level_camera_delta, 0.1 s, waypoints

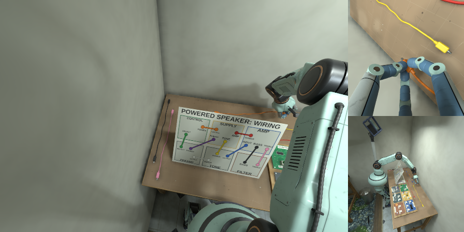R 613 674 449, 62 78 -1, -76 61 23, 4, tips 0 -6 144, 12 4 146, -11 4 146. Base. Camera 754, 0 84 54, 100 0 0

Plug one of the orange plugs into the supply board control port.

R529455505510496506496t500506497i479493487m521493487 B500500500
